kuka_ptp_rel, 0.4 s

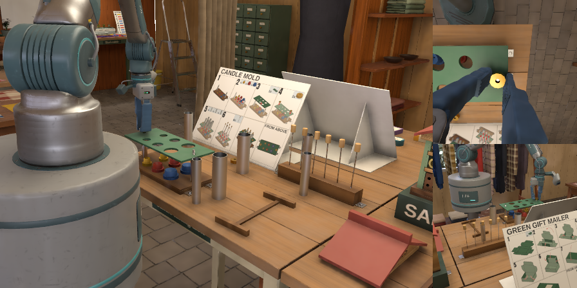R joints -66 47 99 1 34 58, 264 518 118, -1 0 -100, -12 99 0, 27. Torso joints 283. Base. Camera 60 -791 522, 31 89 -33, 95 -32 3

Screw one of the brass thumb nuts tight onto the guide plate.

PTP_REL {A1 1.15, A2 0.12, A3 -0.19, A4 -0.13, A5 -0.36, A6 45.98}
GRIP(0.3)
